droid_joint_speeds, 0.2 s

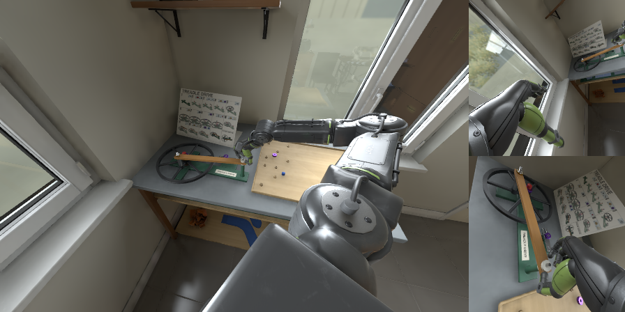R joints 88 95 -104 112 64 -48 36, 395 -477 115, -8 -1 -100, 98 -16 -8, 19, tips 17 23 107, 17 71 107, 6 44 72, -10 41 62, -22 40 56. L joints 114 84 -29 130 -54 102 -142, 205 270 500, 24 -11 -97, -87 43 -26, 96, tips 15 12 123, 21 -106 124, 4 -106 125, -13 -107 122, -28 -104 102. Torso joints 401. Base. Head -48 42. Camera 76 -63 617, 50 -55 -67, -74 -67 0

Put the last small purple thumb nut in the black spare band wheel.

[0.02, 0.02, 0.04, 0.02, 0.05, -0.05, -0.04, 0.80, 0.000, 0.000, 0.000, 0.000, 0.000, 0.000, 0.000, 0.000, 0.000, 0.000, 0.000, 0.005, -0.001, 0.000, 0.006, 0.00, 0.00, 0.00, 0.00, 0.00, 0.00, 0.00, 0.00, 0.000, 0.000, 0.000, 0.000, 0.000, 0.000, 0.000, 0.000, 0.000, 0.000, 0.000, 0.000, 0.000, 0.000, 0.000, 0.000, 0.000, 0.000, 0.00, 0.00, 0.00]
